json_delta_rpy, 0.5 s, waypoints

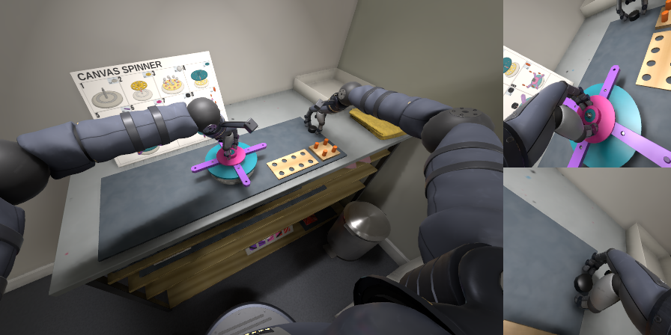R 682 -491 875, 0 0 -100, 100 7 0, 48, tips 15 15 124, 24 78 125, 7 78 125, -10 40 66, -22 39 60. L 582 -107 937, 0 0 -100, -87 50 0, 32, tips 15 -22 125, 24 -70 125, 6 -70 126, -10 -43 56, -22 -42 51. Base. Camera 126 -26 1356, 64 -22 -74, -32 -95 0

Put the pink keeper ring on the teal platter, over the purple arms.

{"right": {"position": {"x": -0.2, "y": -0.3, "z": 0.1}, "rotation": {"roll": -0.3, "pitch": -0.1, "yaw": 0.5}, "grip": 0.32, "thumb": {"thumb_x": 0.1, "thumb_y": 7.2, "thumb_z": 0.0}, "index": {"index_x": 0.0, "index_y": -8.6, "index_z": 0.0}, "middle": {"middle_x": 0.0, "middle_y": -10.2, "middle_z": 0.0}, "ring": {"ring_x": -0.1, "ring_y": 0.0, "ring_z": -0.6}, "little": {"little_x": 0.3, "little_y": -0.1, "little_z": 0.0}}, "left": {"position": {"x": 0.0, "y": 0.0, "z": 0.3}, "rotation": {"roll": 0.1, "pitch": 0.2, "yaw": -0.7}, "grip": 0.42, "thumb": {"thumb_x": 0.1, "thumb_y": 5.3, "thumb_z": 0.1}, "index": {"index_x": -0.1, "index_y": -4.7, "index_z": 0.0}, "middle": {"middle_x": 0.1, "middle_y": -4.5, "middle_z": 0.1}, "ring": {"ring_x": -0.2, "ring_y": 0.7, "ring_z": 0.4}, "little": {"little_x": 0.3, "little_y": 0.0, "little_z": 0.0}}, "base": {"forward": -0.5, "left": 0.0, "turn_left": 0.0}}
